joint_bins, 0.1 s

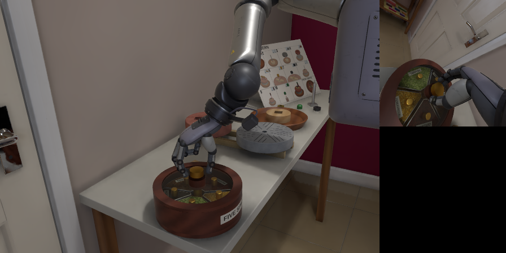R joints 109 15 54 129 -140 -52 100, 354 93 101, -1 0 -100, 80 60 -1, 36, tips 12 15 105, 20 63 106, 5 63 106, -8 34 55. Torso joints 729. Base. Camera 30 567 418, 54 -76 -36, -83 -56 -5

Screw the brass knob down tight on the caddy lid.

141 120 112 117 133 175 96 112 128 128 128 128 128 128 128 128 128 128 128 128 128 128 128 128
